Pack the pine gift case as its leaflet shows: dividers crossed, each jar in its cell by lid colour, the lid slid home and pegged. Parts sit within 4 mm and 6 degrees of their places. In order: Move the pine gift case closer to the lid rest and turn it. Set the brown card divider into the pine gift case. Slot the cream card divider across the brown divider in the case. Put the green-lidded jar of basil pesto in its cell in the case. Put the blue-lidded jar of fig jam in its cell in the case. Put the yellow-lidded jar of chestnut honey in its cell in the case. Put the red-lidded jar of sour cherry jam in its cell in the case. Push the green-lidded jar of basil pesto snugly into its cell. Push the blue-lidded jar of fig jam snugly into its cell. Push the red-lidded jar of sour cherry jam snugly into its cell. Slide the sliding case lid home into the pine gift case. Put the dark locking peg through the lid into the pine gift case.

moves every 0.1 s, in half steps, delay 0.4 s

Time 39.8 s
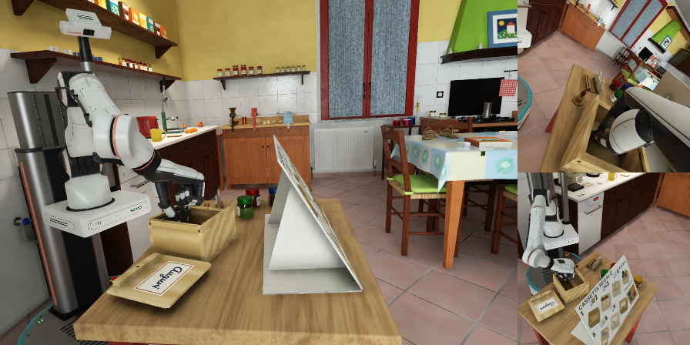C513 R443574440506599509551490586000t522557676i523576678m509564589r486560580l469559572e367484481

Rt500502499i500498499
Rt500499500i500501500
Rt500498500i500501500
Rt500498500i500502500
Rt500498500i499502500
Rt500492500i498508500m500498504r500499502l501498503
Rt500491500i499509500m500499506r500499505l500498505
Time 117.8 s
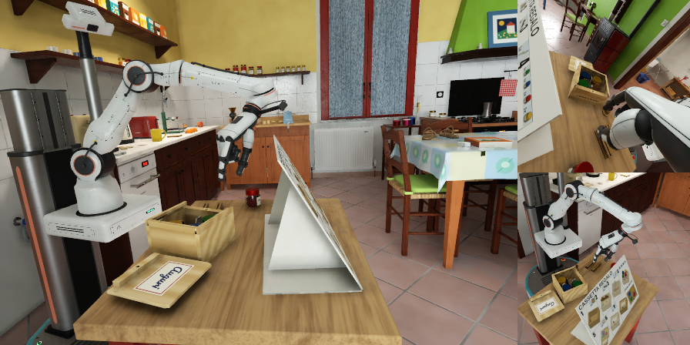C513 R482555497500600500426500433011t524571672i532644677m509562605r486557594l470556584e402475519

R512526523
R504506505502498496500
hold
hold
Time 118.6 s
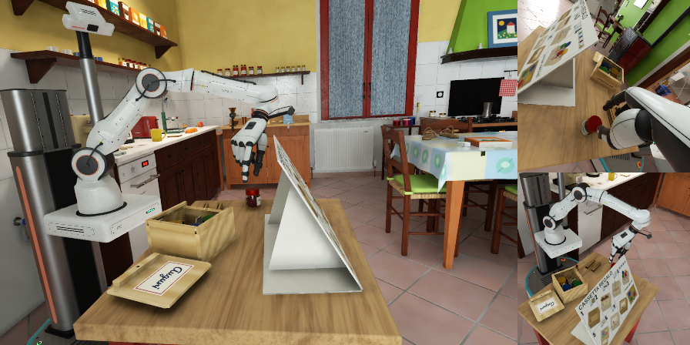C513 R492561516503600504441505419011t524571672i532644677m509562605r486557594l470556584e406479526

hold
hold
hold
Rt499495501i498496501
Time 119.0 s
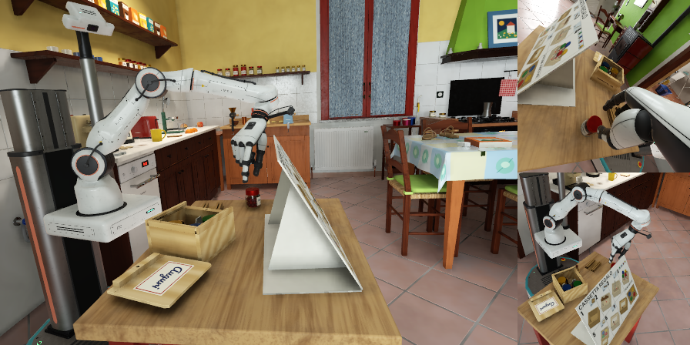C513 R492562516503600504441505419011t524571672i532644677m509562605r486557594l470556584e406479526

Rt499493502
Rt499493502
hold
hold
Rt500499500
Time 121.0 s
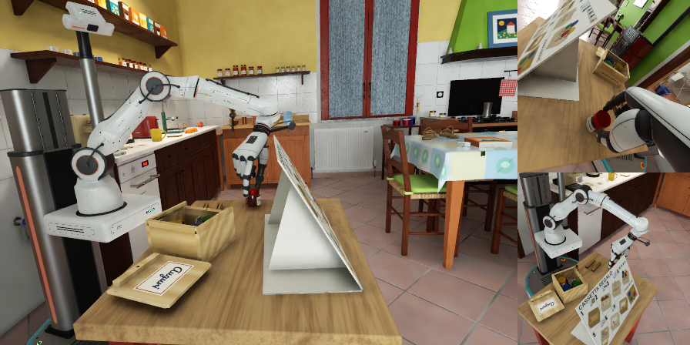C513 R492574516501600503441503419019t523563674i530643677m509562605r486557594l470556584e409482527

R497500500
R497500500i500499501
Ri500497501
hold
hold
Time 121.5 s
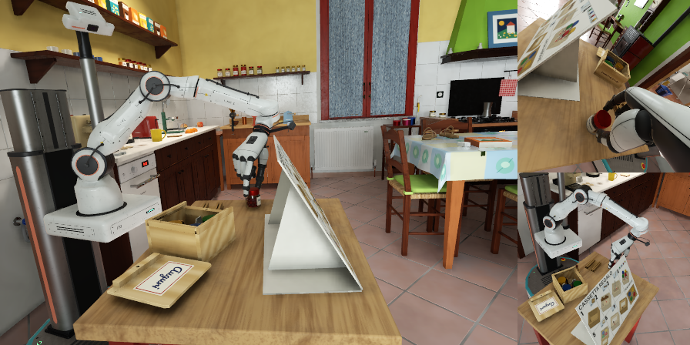C513 R492574516502600503442503419018t523563674i530641677m509562605r486557594l470556584e408481527

Ri500499500
Ri500501500
hold
R498498501i500501500
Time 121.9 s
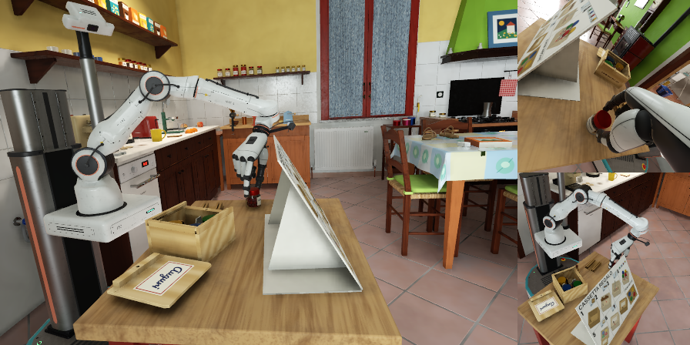C513 R492575516502600503442503419017t523563674i530640678m509562605r486557594l470556584e408481527

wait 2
Ri500499500
hold
Rt502511496i500494501
Ri501492502
Rt502510496
Rt502510496
Rt502512495
Rt502514495
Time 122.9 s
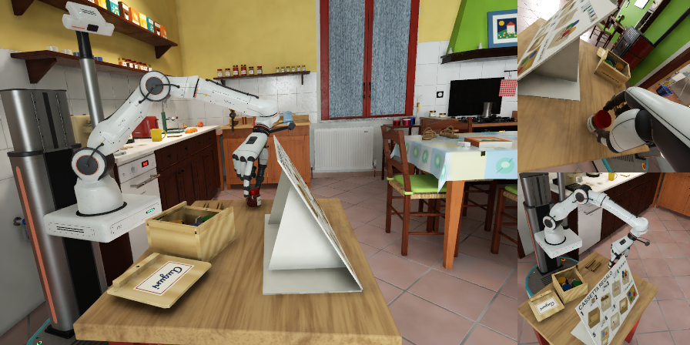C513 R492575516502600503442503419013t523567673i530639678m509562605r486557594l470556584e409482527

Rt502514494
Rt502513495i500492501
Rt501510496
hold
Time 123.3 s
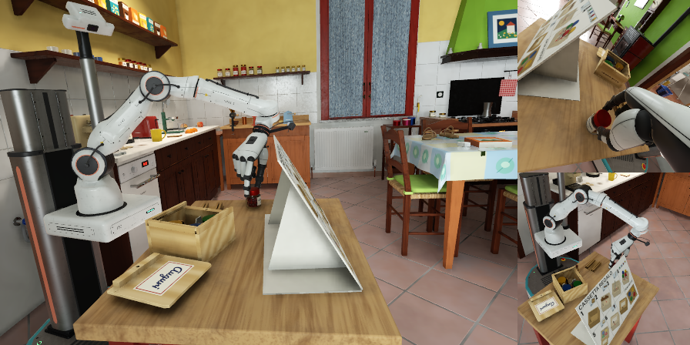C513 R492575516502600503442503419011t524569672i531640678m509562605r486557594l470556584e409482527

hold
R497486500
R496472498
R487452490499506498500
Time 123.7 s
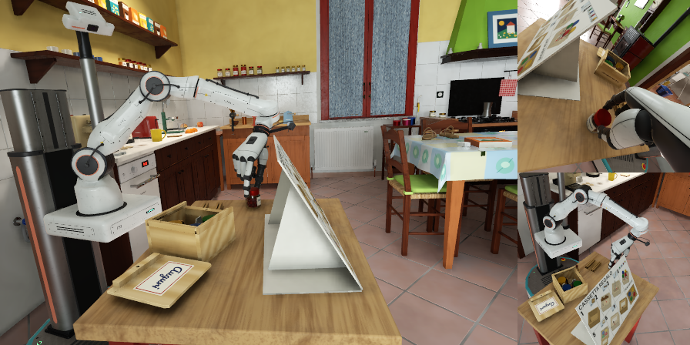C513 R493575516502600503442503419010t524571672i532642678m509562605r486557594l470556584e409482527

R480440480500514500500
R472444473500524500500
R469460469500532500500
R463466465500536500500
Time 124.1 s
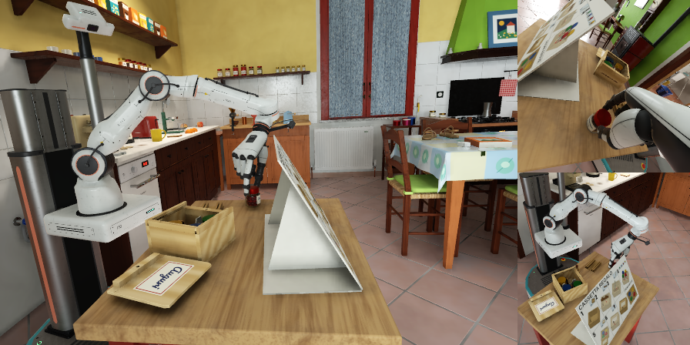C513 R492571516502600503441503419010t524571672i532642678m509562605r486557594l470556584e407480526

R461464462500538503500
R460462460500538503500
R461464462500536500500
R457464460498536501500
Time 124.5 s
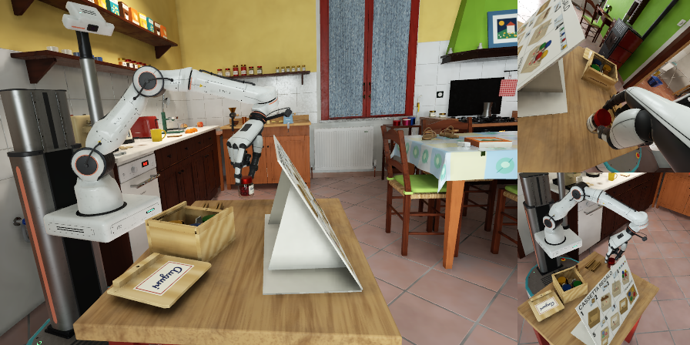C513 R487561510503600502427504432010t524571672i532642678m509562605r486557594l470556584e404476522

R457464460500538503500
R460468460500538503500
R463470458501538502500
R463472458501536502500
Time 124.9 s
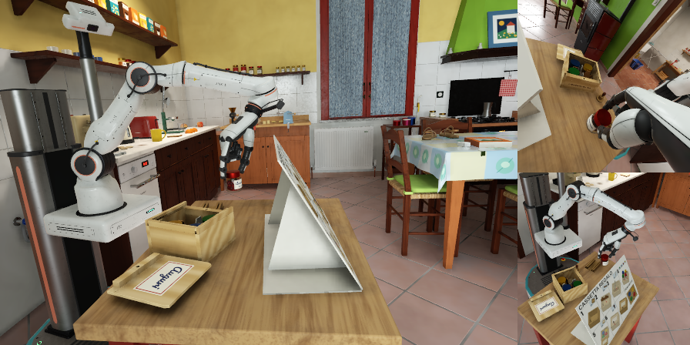C513 R479553502504600502411505455010t524571672i532642678m509562605r486557594l470556584e400473517

R465474457500536503500
R466478458500536503500
R469482456498536501500
R471484455500536500500
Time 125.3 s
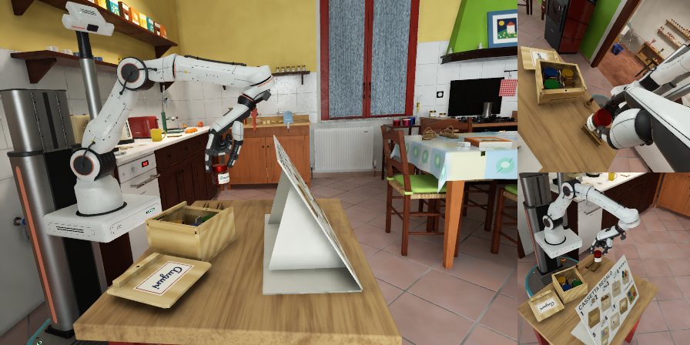C513 R471547493505600501402505481010t524571672i532642678m509562605r486557594l470556584e397471511

R471484455501538502500
R472486453501536502500
R475490454498536501500
R477494452498536501500
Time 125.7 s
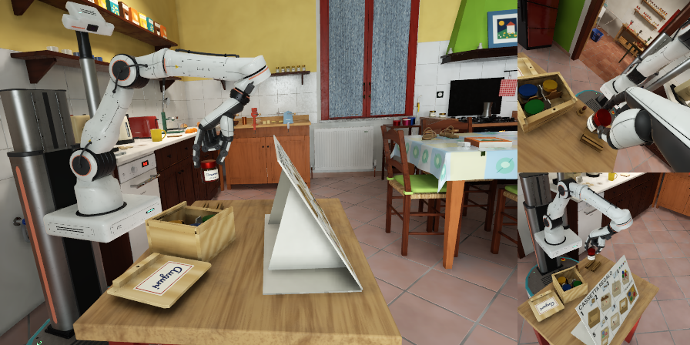C513 R464542484504600499400504509010t524571672i532642678m509562605r486557594l470556584e394470506

R478496451500536500500
R480498447500536500500
R481498449500534500500
R481502449500534500500
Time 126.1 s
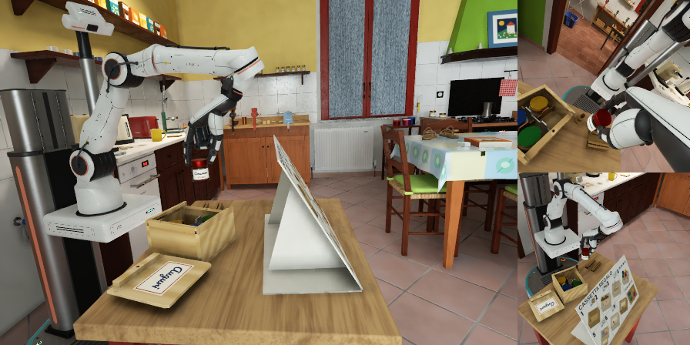C513 R459540473504600498407504536010t524571672i532642678m509562605r486557594l470556584e392470500

R483504448500536500500
R485504446500536500500
R486504448500536500500
R486504448500536500500
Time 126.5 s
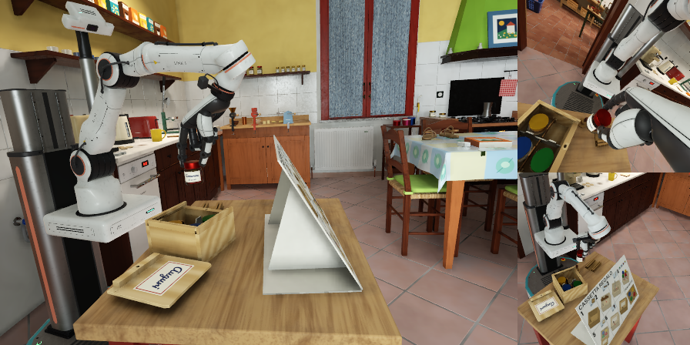C513 R456540462503600498420504560010t524571672i532642678m509562605r486557594l470556584e391471493

R486504448499536498500
R486504455499536498500
R487508460499534498500
R489522466499524498500
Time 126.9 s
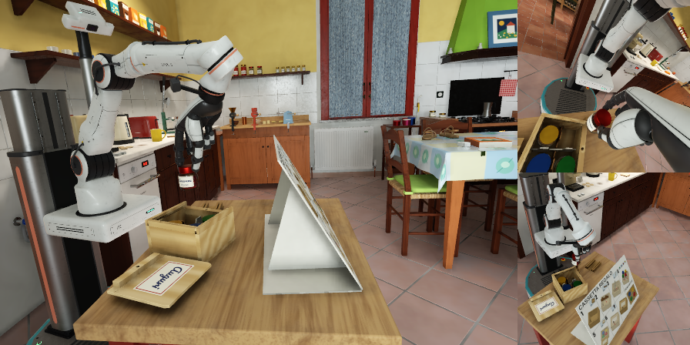C513 R453541451502600497439503580010t524571672i532642678m509562605r486557594l470556584e390473485

R491532472499514498500
R495522484
hold
hold
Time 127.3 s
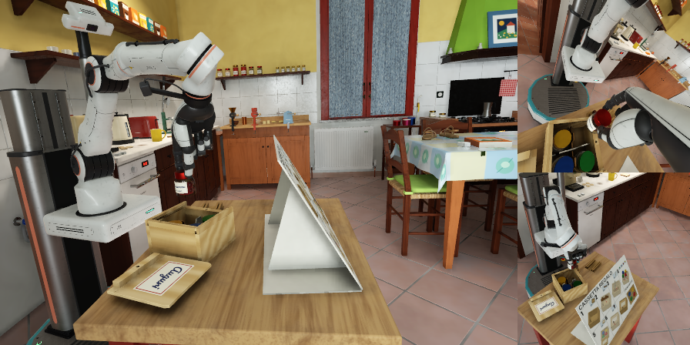C513 R451544441501600497462503592010t524571672i532642678m509562605r486557594l470556584e388475480

hold
R498498501500500500500
hold
hold
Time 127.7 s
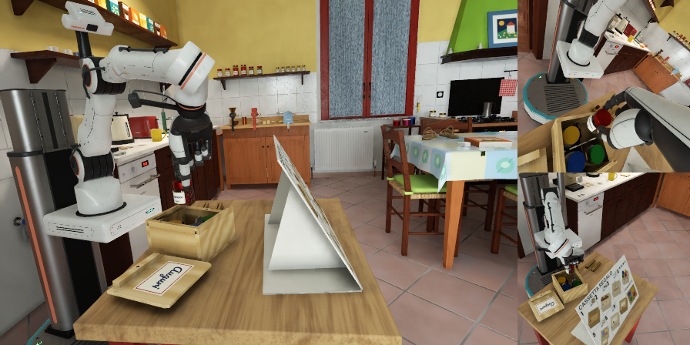C513 R450548437501600496466504594010t524571672i532642678m509562605r486557594l470556584e388475479

R498498504
hold
hold
R498498501
hold
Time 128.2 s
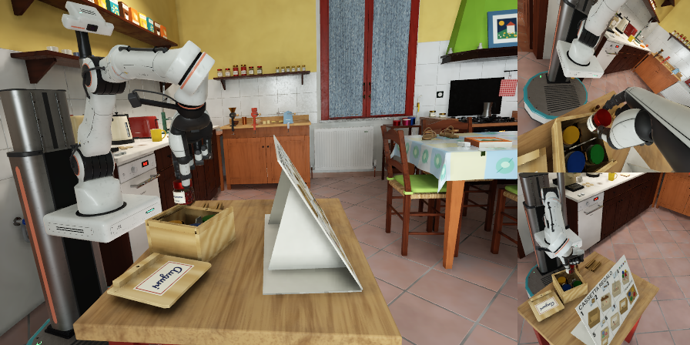C513 R450548437501600496466504594010t524571672i532642678m509562605r486557594l470556584e388475479

R499506498
R502520496504498502500
R502528496504496502500
R502528499
R498518504
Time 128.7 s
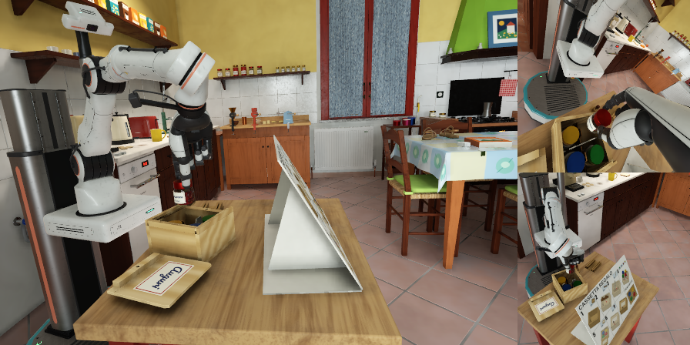C513 R450549437502600496466504594010t524571672i532642678m509562605r486557594l470556584e388475479

R500512507
R500510507
R499512506
R500516500504500502500
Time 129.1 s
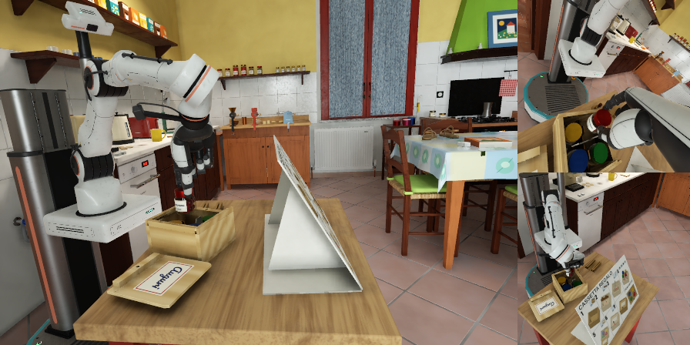C513 R451555437500600498464502593010t524571672i532642678m509562605r486557594l470556584e390477477

R501520494511500504500
R503524488516500505500
R504526485519500506500
R503522490515500506500
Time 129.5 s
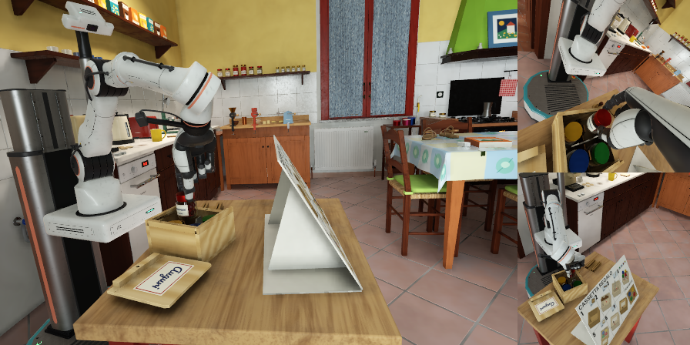C513 R451558438500600499464501593010t524571672i532642678m509562605r486557594l470556584e391478477

hold
R498500501
hold
hold
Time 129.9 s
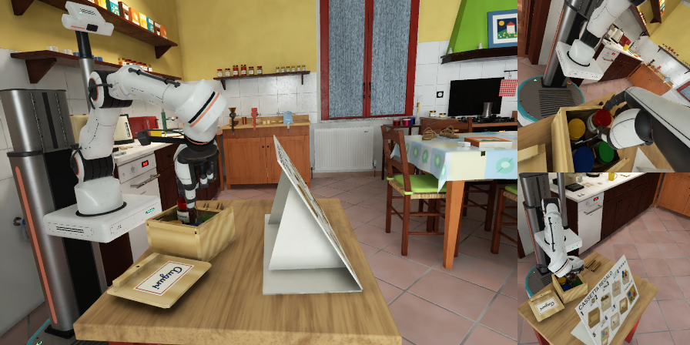C513 R452564436495599511464488593010t524571672i532642678m509562605r486557594l470556584e397488469

R498510501
R498522501500502497500
R497530500
R497528500
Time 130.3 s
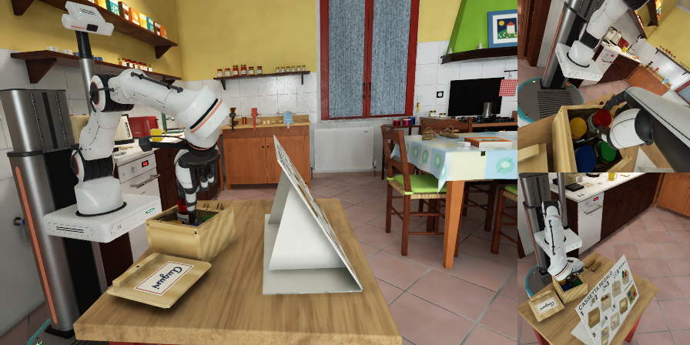C513 R452564436495599511464488593010t524571672i532642678m509562605r486557594l470556584e397488469

R498526501
R500520503
R500510503
hold
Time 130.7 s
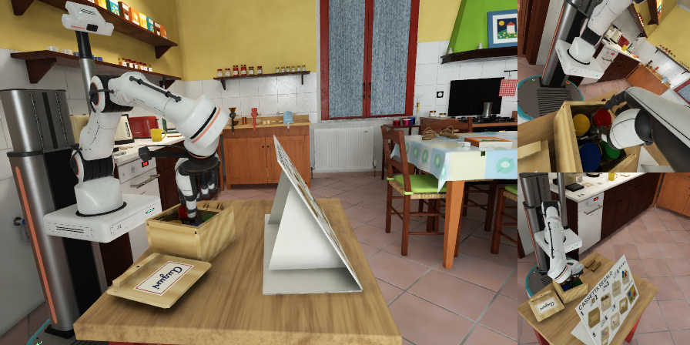C513 R452570435496599511465488593010t524571672i532642678m509562605r486557594l470556584e397489468

hold
hold
Rt500490504i500499500
Rt499485505i500499500
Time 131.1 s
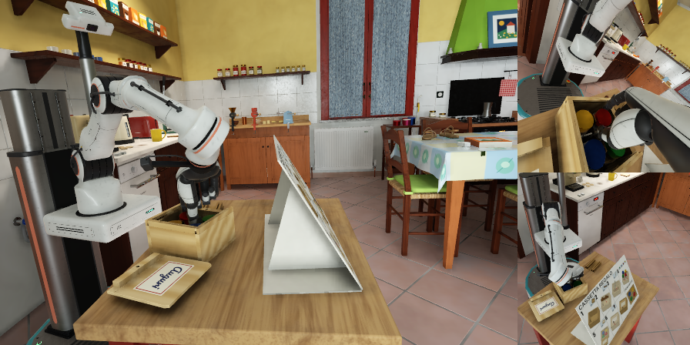C513 R452573436496599511465488593010t524571672i532642678m509562605r486557594l470556584e397490468

Rt499482506i500501500
R497500500t500494502i500501500
Rt500503499
Rt500508497i500499500
Rt499509497
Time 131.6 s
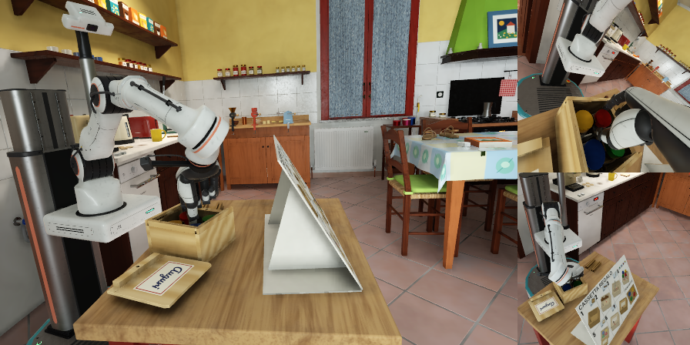C513 R452573436496599511465488593019t523561676i532641678m509562605r486557594l470556584e397490468

Rt500506498
Rt501502499
Rt501499500
hold
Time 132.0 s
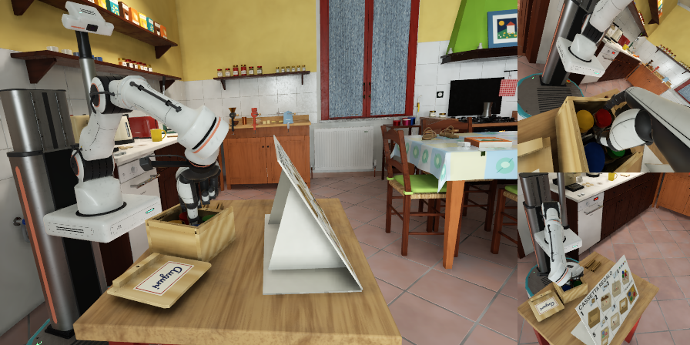C513 R452573436496599511465488593019t523563676i532643677m509562605r486557594l470556584e397490468

hold
R498492501
R498486501
R498482501
R498480501
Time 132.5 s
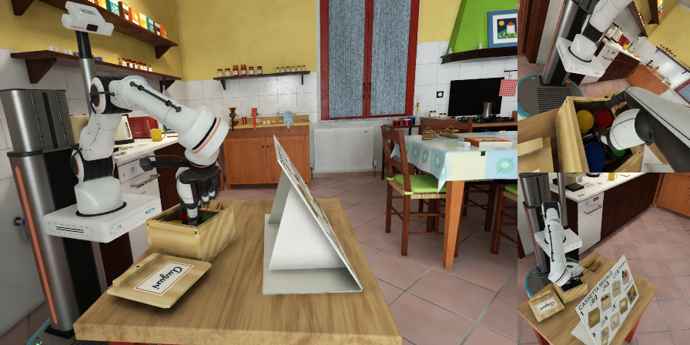C513 R452573436496599511465488593016t524565674i532643677m509562605r486557594l470556584e397490468

R500468500
R500456503500498500500t500502499
R496446508497494500500t500504498
R495444514497490500500t500503498
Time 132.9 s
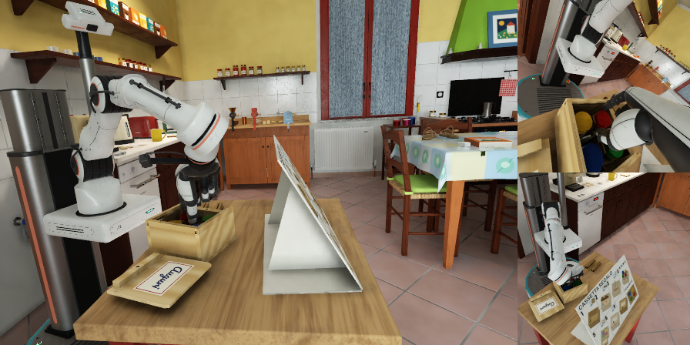C513 R452571436496599511465488593016t524565674i532643677m509562605r486557594l470556584e397489468

R496460515495480496500t500503498
R497482512494468495500
R497492512492464496500t501503498
R494492512491464494500
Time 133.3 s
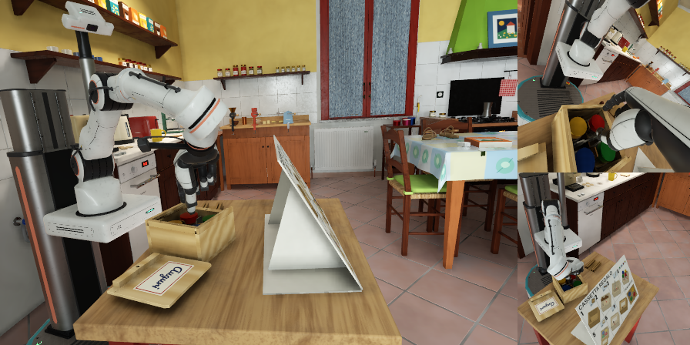C513 R452561436497599510462489592013t524568673i532642677m509562605r486557594l470556584e395485471

R495492514491464494500
R495492514491464494500
R495492514491464494500
R494492515492464493500
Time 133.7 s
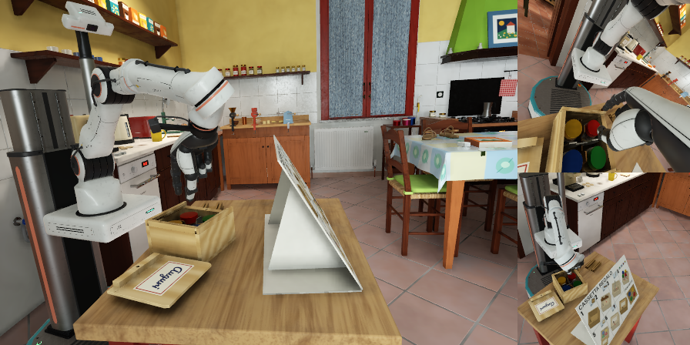C513 R451557438500600504442496581010t524571671i532642677m509562605r486557594l470556584e395481477

R494492515492466493500
R495492514491464494500
R497490512491464494500
R498490511491466494500
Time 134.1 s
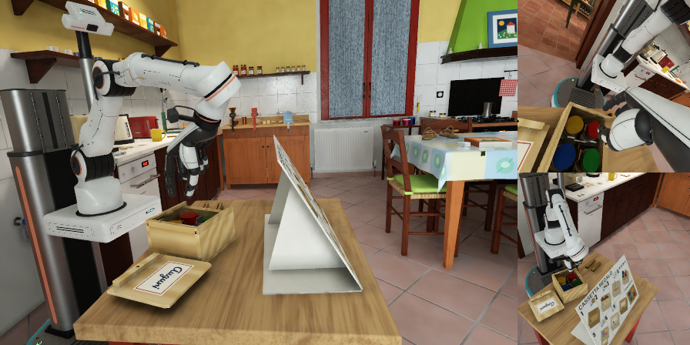C513 R451555441505600498422505562009t525572670i532642677m509562605r486557594l470556584e392475484

R500492510491466494500
R502492509491466494500
R502492509491464494500
R502490506492464493500
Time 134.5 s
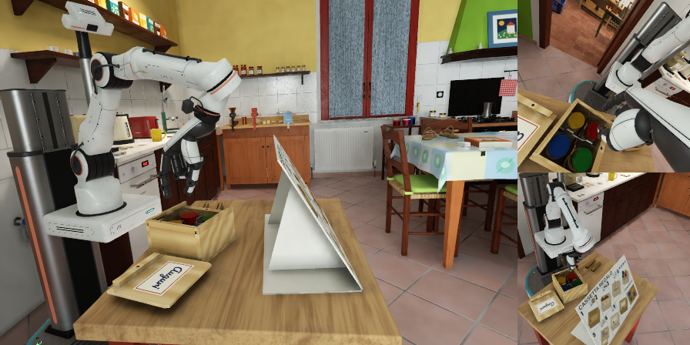C513 R451554443511599494408513538009t525572670i532642677m509562605r486557594l470556584e387469492

R504492505496466491500
R505492504500466490500
R507492502503464490500
R507492500503464490500
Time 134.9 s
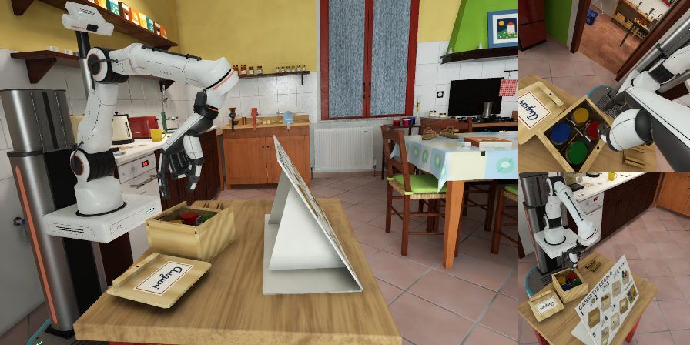C513 R452553445518598491402519511009t525572670i532642677m509562605r486557594l470556584e382464498

R509494498502464489500
R510494497503464488500
R513492498503466488500
R514492495502466489500
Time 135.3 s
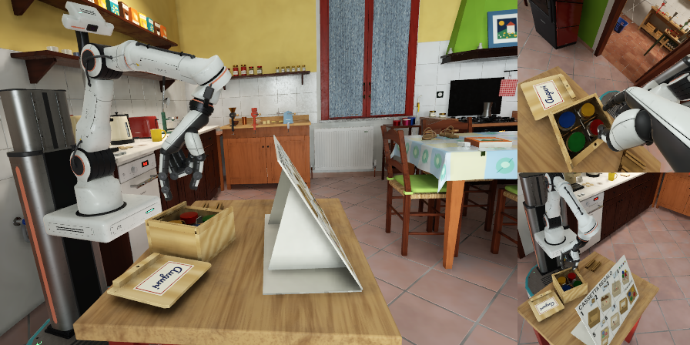C513 R454551445527596498405526485009t525572670i532642677m509562605r486557594l470556584e376461502

R515494494502464489500
R516494495503464490500
R516494495503466490500
R515496494502466489500
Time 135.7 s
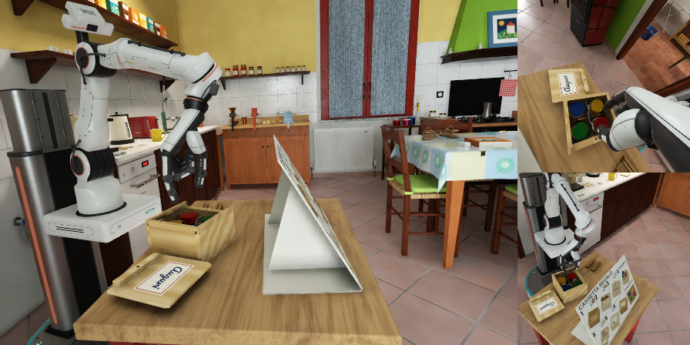C513 R457550446534594508415535461009t525572670i532642677m509562605r486557594l470556584e371459504

R512496493502466489500
R512496496503466488500
R512498496503464488500
R511500494502466489500
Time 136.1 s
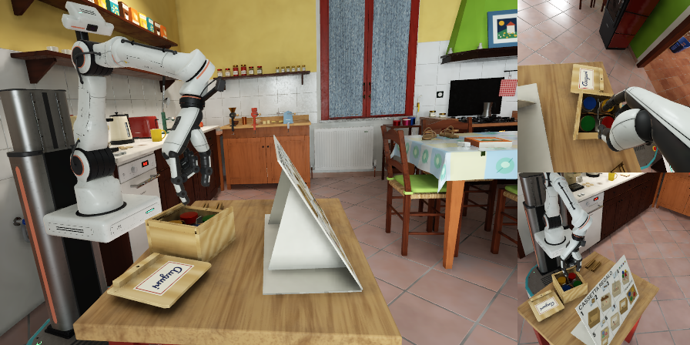C513 R462549445537591520431542441009t525572670i532642677m509562605r486557594l470556584e368459504

R516512495501474492500
R519524496501486494500
R513520498499494496500
hold
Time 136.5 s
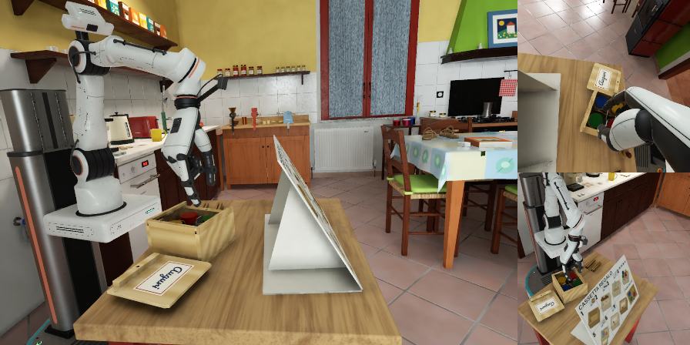C513 R465549444537587533453548426009t525572670i532642677m509562605r486557594l470556584e366458504

R498498501
hold
hold
R497506500501500502500
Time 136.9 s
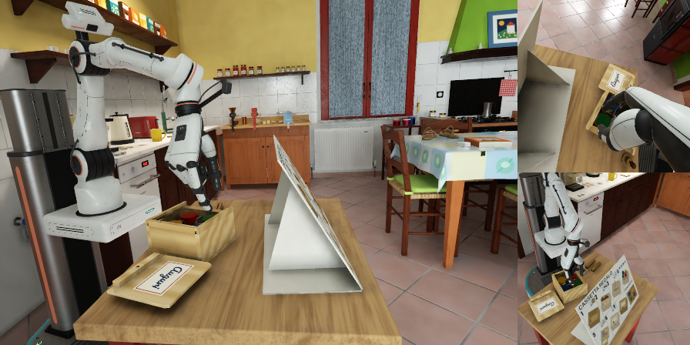C513 R468553444536586537463550421009t525572670i532642677m509562605r486557594l470556584e367459503

R494514499
R494522499503500500500
R497526500
R497526500
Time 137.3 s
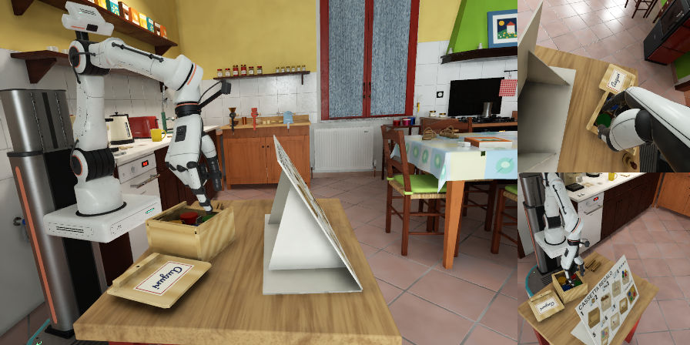C513 R468553444536586537463550422009t525572670i532642677m509562605r486557594l470556584e368459503

R498524501
R498520501
R498516501
R500510503
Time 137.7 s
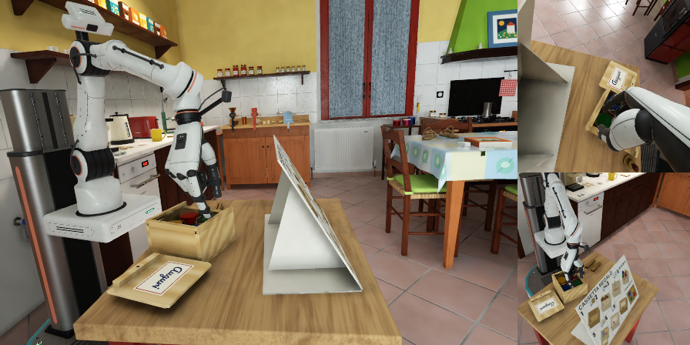C513 R467559444536585538463551422009t525572670i532642677m509562605r486557594l470556584e369459501

R502504506
R502500509
R502498509
R499498506
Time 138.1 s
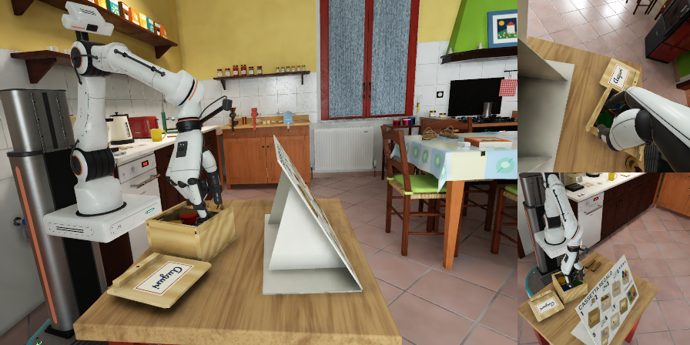C513 R468563444536585538463551422009t525572670i532642677m509562605r486557594l470556584e370460501

R496498505
R494498505
R494498505
R492500503
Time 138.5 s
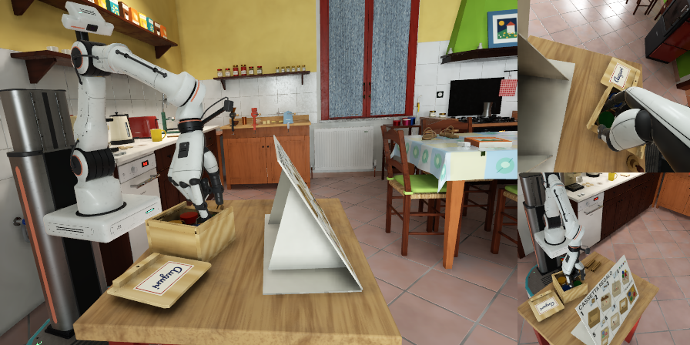C513 R468563445536585538463550422010t525572670i532644677m509562605r486557594l470556584e370460501

R492500503
hold
Rt500501500
R499498498
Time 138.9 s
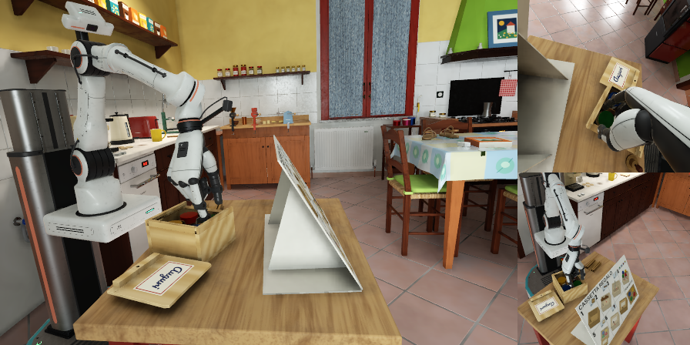C513 R467563446536585537463550422011t525572670i533645677m509562605r486557594l470556584e369459502

R501498494
R501500492
R501500492
R501498494
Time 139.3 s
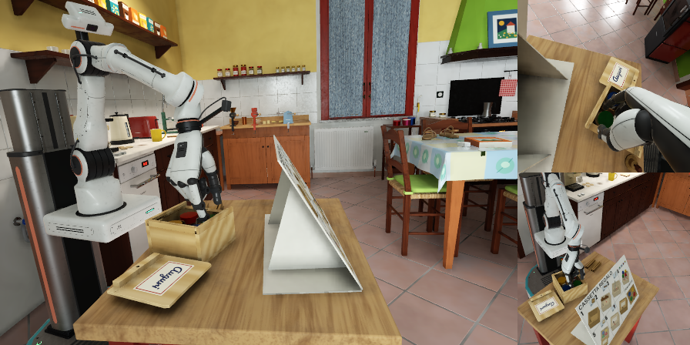C513 R467563446536585537463550422010t525573670i533645677m509562605r486557594l470556584e369459502

hold
hold
Rt500499500
R497498500
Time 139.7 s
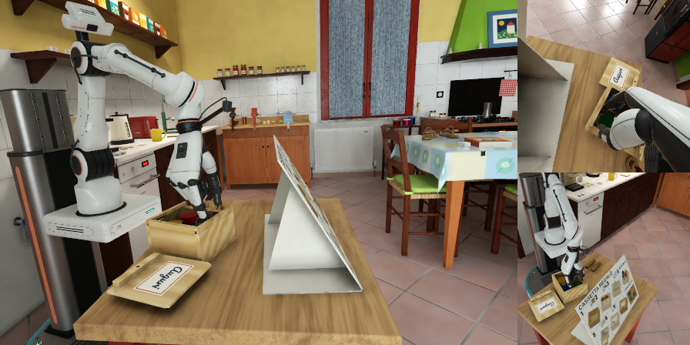C513 R467563444536585538462550422008t525573670i532642677m509562605r486557594l470556584e370460501

R498498497
R495498494
R494500492498500501500
R494500492
hold
R493498498
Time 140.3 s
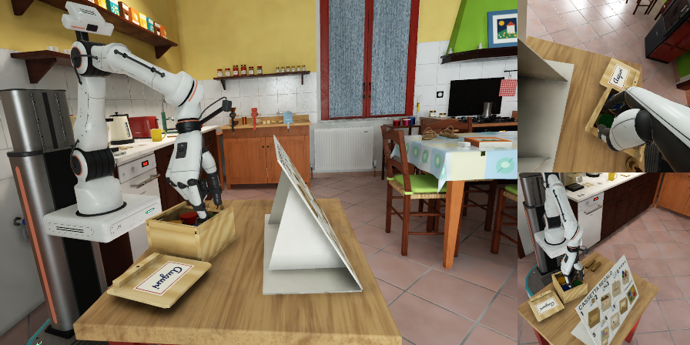C513 R467563443536585538463550422008t525572670i532641678m509562605r486557594l470556584e370460501

R491498502
R491498502
R491500502
hold
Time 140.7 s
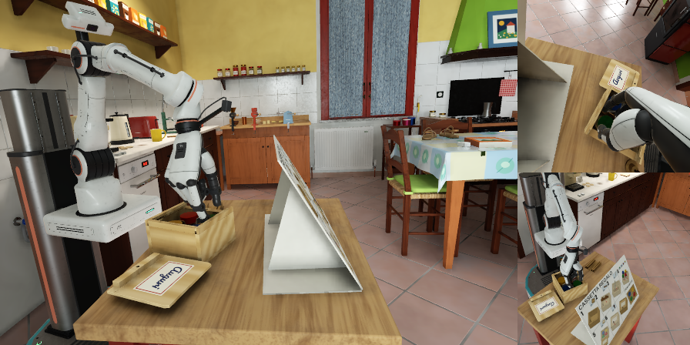C513 R467563442536586537463550422007t525572670i532638678m509562605r486557594l470556584e370460501

R494500502
hold
R500500503
R505498504
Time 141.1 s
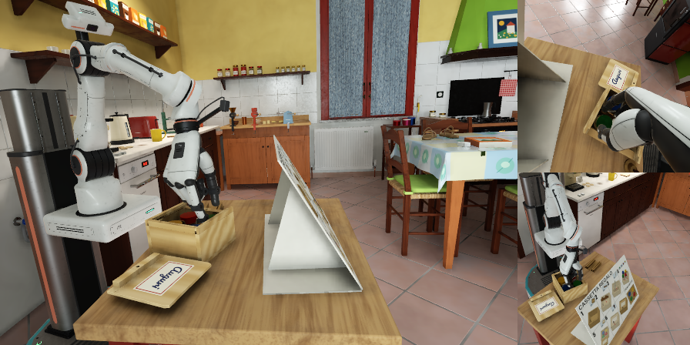C513 R466563443536586537463550422007t525572670i532638678m509562605r486557594l470556584e369459501

R506492505
R504484505
R501472504
R497462502
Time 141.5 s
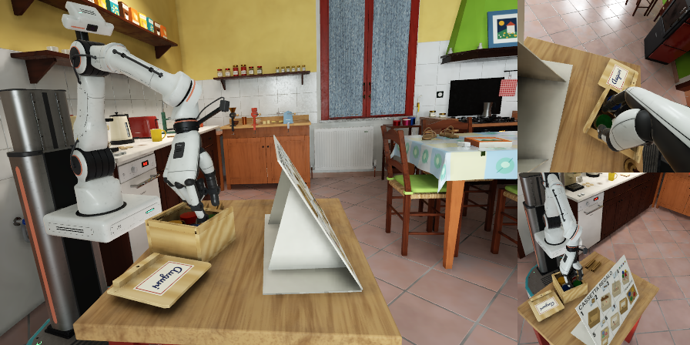C513 R466563443536586537462550422008t525572670i532640678m509562605r486557594l470556584e369459501

R490458503501494502500
R482462506502488503500
R470474510502478506500
R460490513502470509500
